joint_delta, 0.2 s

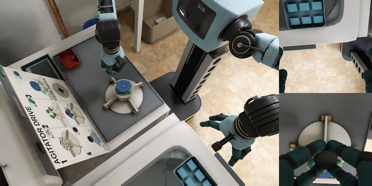R joints 94 13 -87 81 93 -95 -121, 483 1 175, 0 0 -100, -99 -16 0, 0, tips 20 -7 130, 19 9 131, -19 10 130, -19 -8 131. L joints 24 114 -8 107 -63 100 -78, 350 451 299, 0 0 -100, 0 -100 0, 112, tips 19 66 131, 19 -66 131, -19 -66 131, -19 66 131. Torso joints 755. Base. Camera 648 421 882, -25 -35 -90, -86 51 4

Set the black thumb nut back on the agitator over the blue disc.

R502396496415495509507499t499510495i500482491m500483491r500518490 L499501504498502502500500 T498 B500500500
